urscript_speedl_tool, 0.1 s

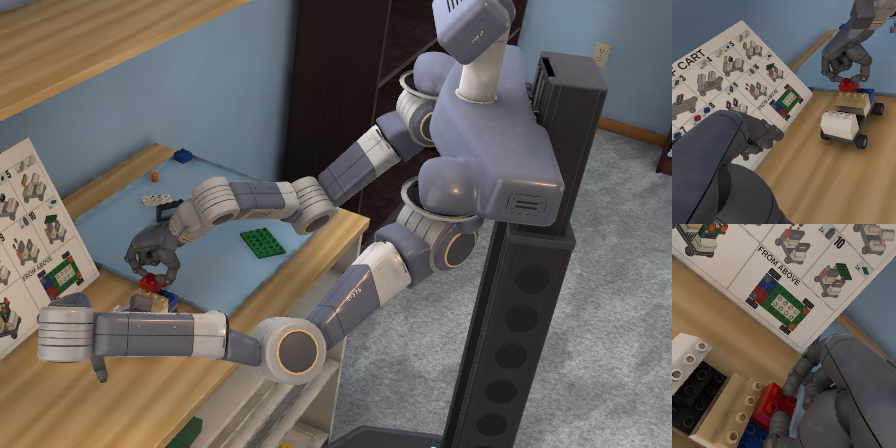R -225 1017 1361, -1 100 4, -92 -2 38, 8, tips 18 31 107, 18 62 108, 7 45 63, -10 43 56, -22 42 51. L -268 928 1067, 13 94 33, 45 24 -86, 96, tips 15 12 123, 21 -106 124, 4 -106 125, -13 -107 122, -28 -104 102. Base. Camera 1098, 6 53 84, 99 -11 0

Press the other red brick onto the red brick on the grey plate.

speedl(in_tool([0.004, 0.002, 0.015, 0.00, 0.00, 0.00]), a=5) # right
rq_move(255) # right
set_thumb([0.000, 0.000, 0.000]) # right
set_index([0.000, 0.000, 0.000]) # right
set_middle([0.000, 0.000, 0.000]) # right
set_ring([0.000, 0.000, 0.000]) # right
set_little([0.000, 0.000, 0.000]) # right
speedl(in_tool([0.000, 0.000, 0.000, 0.00, 0.00, 0.00]), a=5) # left
rq_move(0) # left
set_thumb([0.000, 0.000, 0.000]) # left
set_index([0.000, 0.000, 0.000]) # left
set_middle([0.000, 0.000, 0.000]) # left
set_ring([0.000, 0.000, 0.000]) # left
set_little([0.000, 0.000, 0.000]) # left
set_base([0.000, 0.000, 0.00])
